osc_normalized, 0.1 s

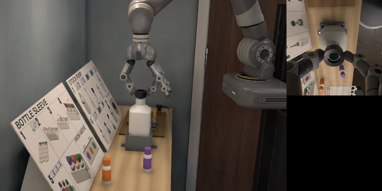R 524 103 226, -3 1 -100, -97 24 3, 36, tips 0 -31 175, 30 100 175, 0 28 177, -30 98 176. Camera 647 1449 575, -9 -96 -27, -100 9 3

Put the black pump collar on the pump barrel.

[0.001, -0.003, -0.013, 0.000, 0.000, 0.000, 0.72, 0.000, 0.000, 0.000, 0.000, 0.000, 0.000, 0.000, 0.000, 0.000, 0.000, 0.000, 0.000]
